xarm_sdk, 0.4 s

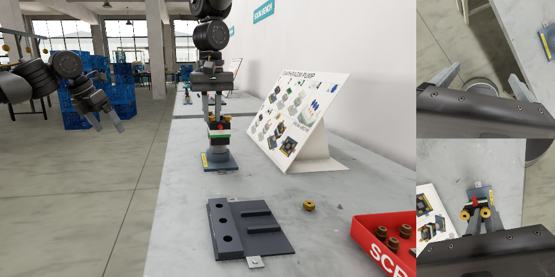R 553 -142 154, 0 0 -100, -69 73 0, 20. L 427 157 111, 40 -11 -91, -3 -99 11, 110. Base. Camera -7 -512 298, 79 54 -29, 56 -83 -2
right.set_servo_cartesian([552.6, -141.6, 153.6, 179.9, -0.2, -136.7])
right.set_gripper_position(158)
left.set_servo_cartesian([426.8, 157.3, 111.1, 172.9, -23.8, 1.3])
left.set_gripper_position(850)
base.move(0.0, 0.0, 0.0)

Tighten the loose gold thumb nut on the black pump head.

right.set_servo_cartesian([552.3, -141.3, 153.4, 179.9, -0.2, -194.7])
right.set_gripper_position(3)
left.set_servo_cartesian([426.4, 157.4, 111.2, 172.9, -23.8, 1.4])
base.move(-0.2, -0.1, 0.0)
